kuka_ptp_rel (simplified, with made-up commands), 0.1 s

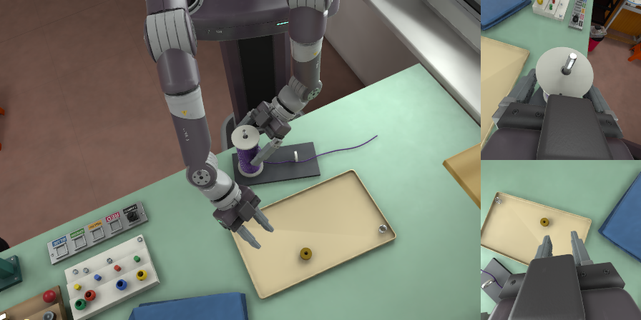R joints -4 62 21 67 -87 -25 51, 627 -59 132, 44 45 -77, 72 -70 0, 39. L joints -21 34 70 79 -43 -57 -2, 378 -67 121, 35 -74 -58, -91 -43 0, 90. Torso joints 800. Base. Camera 972 -35 1089, -50 -5 -87, 9 99 -11

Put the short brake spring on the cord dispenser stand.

L: PTP_REL {A1 0.74, A2 -0.45, A3 0.29, A4 0.56, A5 -0.54, A6 -0.28, A7 -0.36}
